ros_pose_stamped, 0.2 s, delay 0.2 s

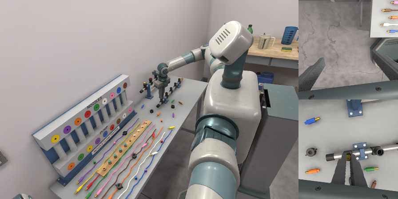R 521 -469 80, 13 -6 -99, -42 -91 0, 11. L 397 601 261, 0 0 -100, 0 -100 0, 128. Base. Camera 76 613 876, 38 -73 -57, -91 -40 -9
right_pose: {position: {x: 0.5211, y: -0.4692, z: 0.0798}, orientation: {x: 0.974, y: -0.214, z: 0.068, w: 0.015}}
right_gripper: {position: 0.0108}
left_pose: {position: {x: 0.3969, y: 0.6015, z: 0.2610}, orientation: {x: 1.000, y: 0.001, z: -0.001, w: 0.000}}
left_gripper: {position: 0.1280}
base: {forward: 0.0000, left: 0.0000, turn_left: 0.000}

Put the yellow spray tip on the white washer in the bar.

right_pose: {position: {x: 0.5207, y: -0.4690, z: 0.0799}, orientation: {x: 0.974, y: -0.214, z: 0.068, w: 0.015}}
right_gripper: {position: 0.0228}
left_pose: {position: {x: 0.3971, y: 0.6016, z: 0.2609}, orientation: {x: 1.000, y: 0.001, z: -0.001, w: 0.001}}
base: {forward: -0.0001, left: -0.0001, turn_left: 0.000}
